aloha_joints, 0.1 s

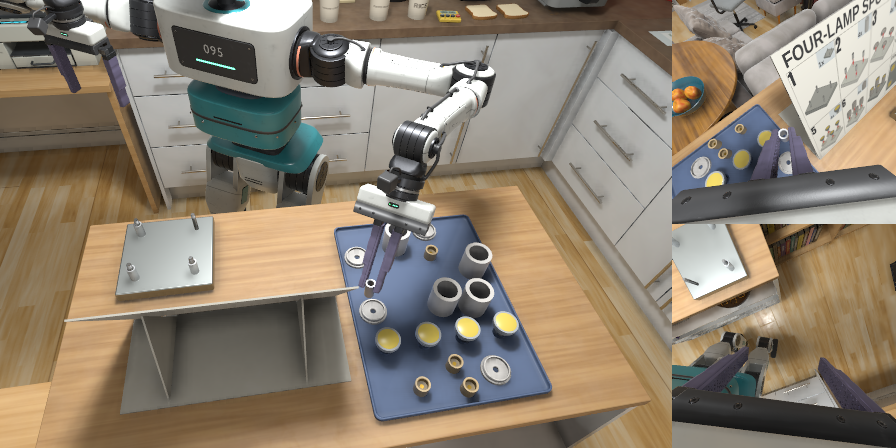R joints 111 69 -72 136 -56 109 -106, 259 -259 232, 0 0 -100, 0 -100 0, 128. L joints 78 96 -69 110 87 -64 13, 476 489 169, 57 -2 -82, -5 -100 -1, 17. Torso joints 364. Base. Camera 928 560 837, -63 -20 -75, -35 93 5
[1.369, 1.678, -1.211, 1.925, 1.512, -1.123, 0.223, 0.13, 1.944, 1.204, -1.257, 2.373, -0.973, 1.908, -1.845, 1.00, 0.364, 0.000, 0.000, 0.000]

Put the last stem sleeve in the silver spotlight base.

[1.361, 1.658, -1.179, 2.084, 1.438, -1.166, 0.423, 0.07, 1.944, 1.205, -1.257, 2.374, -0.973, 1.907, -1.846, 1.00, 0.364, 0.000, 0.000, 0.000]
